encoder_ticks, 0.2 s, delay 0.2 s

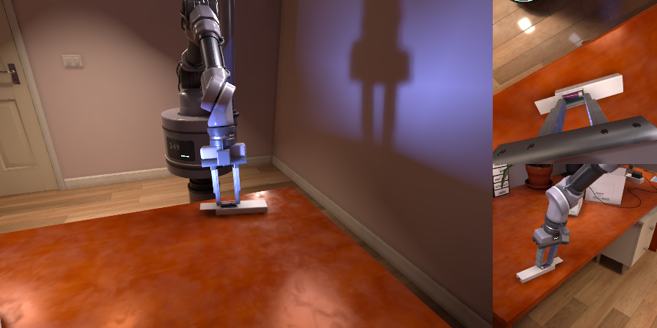R joints -43 51 87 -6 35 1, 457 403 787, 14 17 -98, -51 86 7, 38. Torso joints 63. Camera 963 692 1126, -84 -39 -38, -43 90 1
1563,2630,3032,1984,2441,2060,38,63

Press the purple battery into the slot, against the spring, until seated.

1585,2623,3016,2070,2492,2110,38,63
